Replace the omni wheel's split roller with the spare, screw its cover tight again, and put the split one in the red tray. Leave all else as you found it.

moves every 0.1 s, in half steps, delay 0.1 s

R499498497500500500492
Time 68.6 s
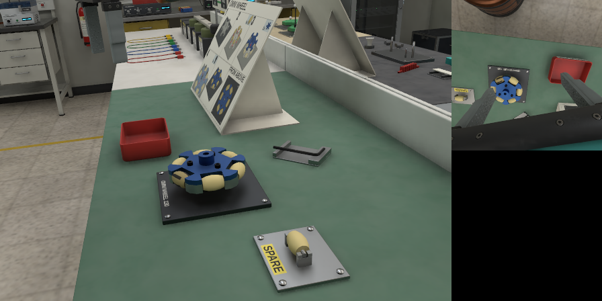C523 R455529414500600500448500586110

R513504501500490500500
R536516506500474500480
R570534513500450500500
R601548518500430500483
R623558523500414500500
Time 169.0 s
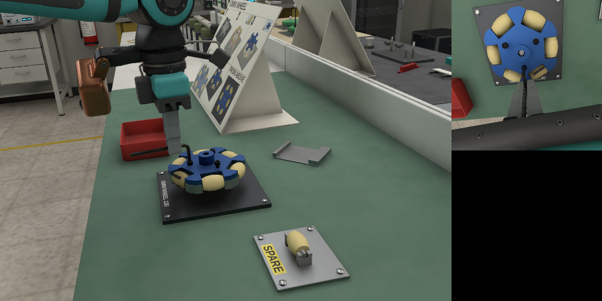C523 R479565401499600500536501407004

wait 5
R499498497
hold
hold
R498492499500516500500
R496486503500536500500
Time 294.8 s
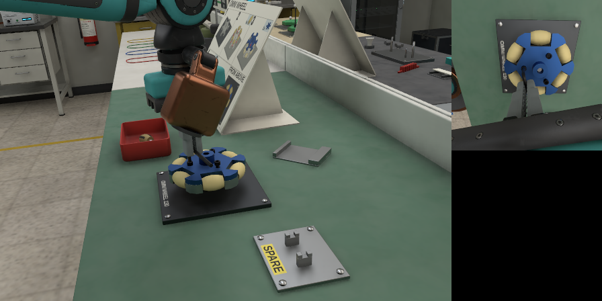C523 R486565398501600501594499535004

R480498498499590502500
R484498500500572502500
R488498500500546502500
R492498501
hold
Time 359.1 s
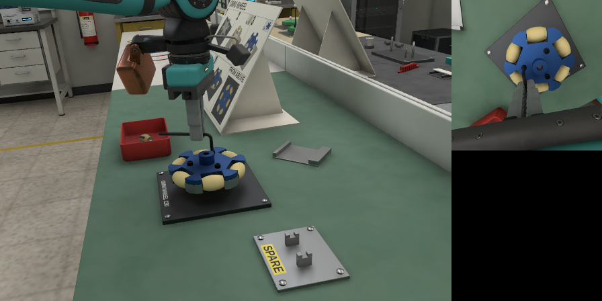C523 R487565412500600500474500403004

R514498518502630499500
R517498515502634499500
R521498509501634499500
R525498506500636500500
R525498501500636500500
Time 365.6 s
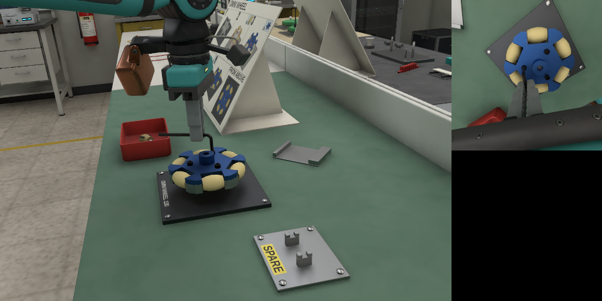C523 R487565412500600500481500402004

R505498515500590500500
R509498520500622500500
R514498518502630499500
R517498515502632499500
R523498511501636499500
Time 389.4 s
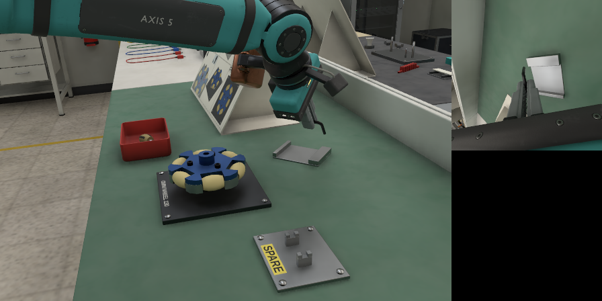C523 R539569433532582548455557432004

hold
R497516499500500500508
R498532501
R498540501
R499534498498498501500
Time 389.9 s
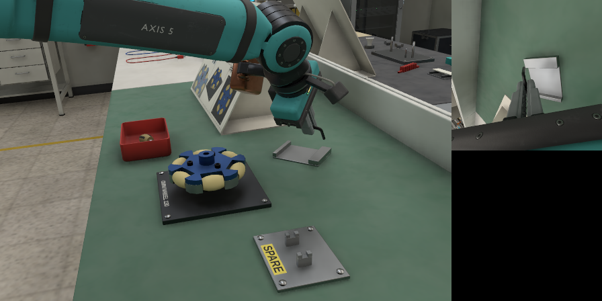C523 R539573433532582548456558432005

R497528495490498507500
R495522492480500513500
R494516490473500517500
R492512488471500518508
R492512488471500518500
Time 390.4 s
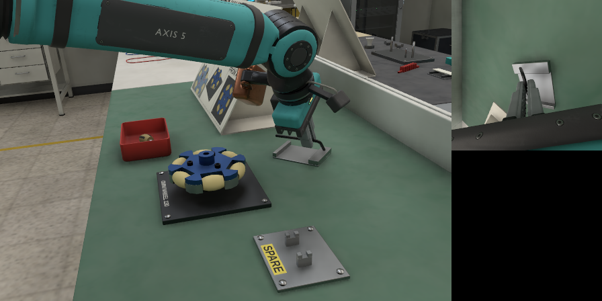C523 R538578431525589539452547425005

R492512491471500518500
R493512493471500518508
R493512493471500518500
R496512493472502520500
R496512493471502518500
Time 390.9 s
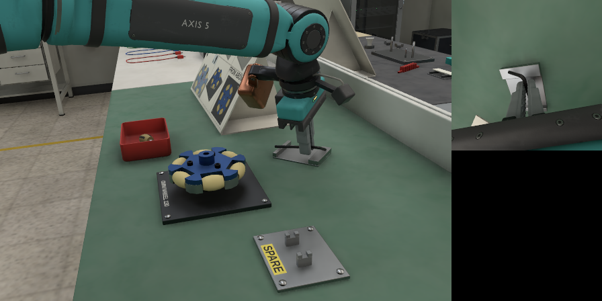C523 R537581430512597519448523418006

R497514495471500518500
R495512496473500517500
R496508498482500512500
R496502498490500507500
hold
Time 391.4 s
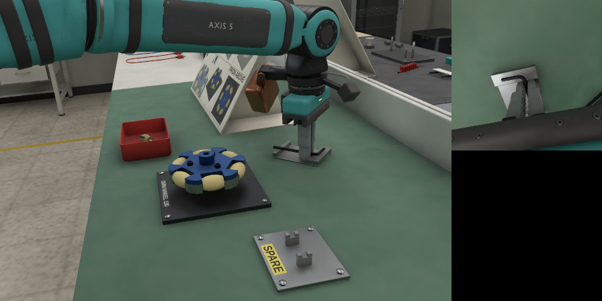C523 R537585429501600501446501416006

hold
hold
R500498500500500500510
hold
hold
R499498498
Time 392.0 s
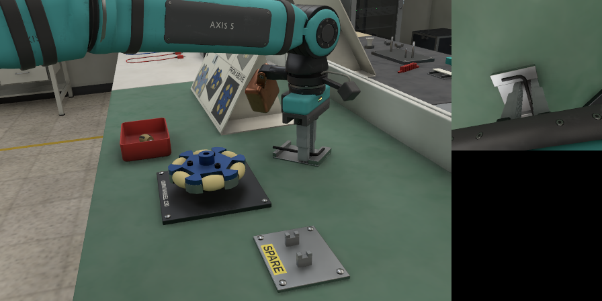C523 R537584429500600500446500416016

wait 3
R499476498
R499452498
R497420499
R497398499500500500525
R496378498
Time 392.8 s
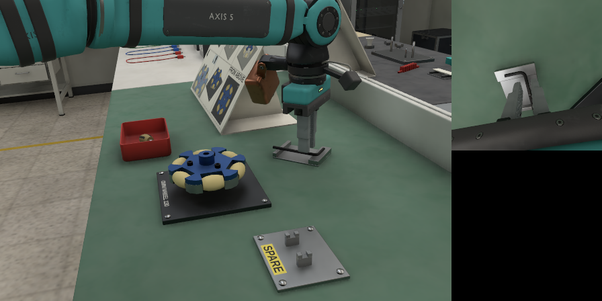C523 R537578429500600500446500416016

R494368494500500500540
R481366486500500500538
R463374476500500500540
R446400464500500500523
R435430458500500500515
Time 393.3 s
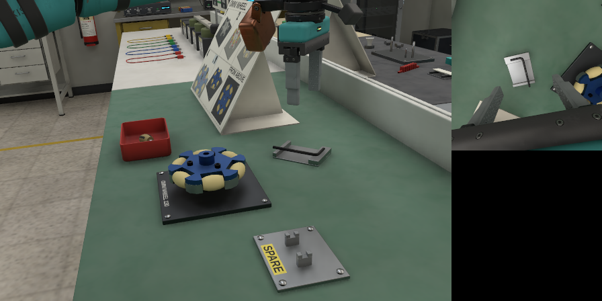C523 R534551427500600500446500416095

R438462459
R448480467
R467492478
hold
hold
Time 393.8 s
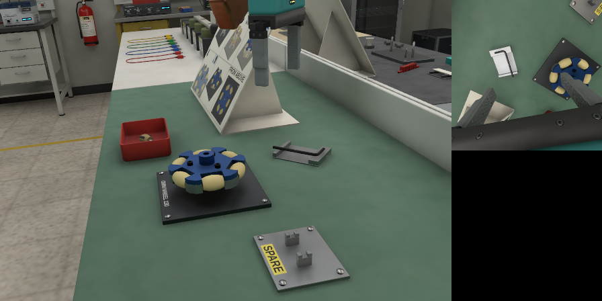C523 R522542420500600500446500416110

hold
hold
hold
hold
hold
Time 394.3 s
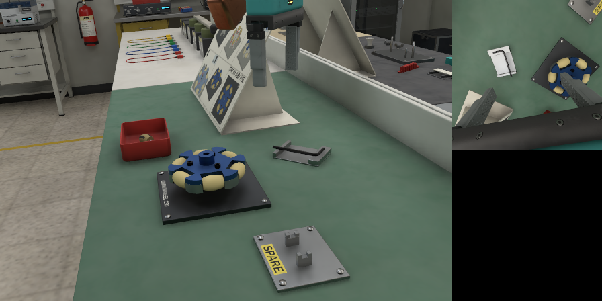C523 R522542419500600500446500416110

hold
hold
hold
hold
hold
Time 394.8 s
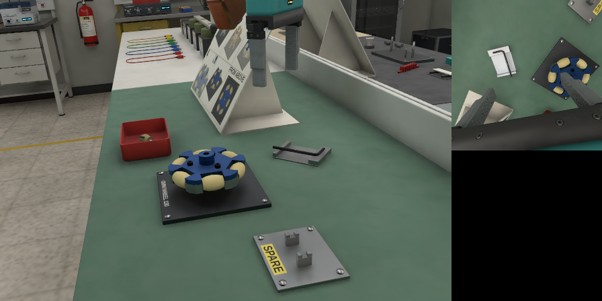C523 R522542419500600500446500416110

done
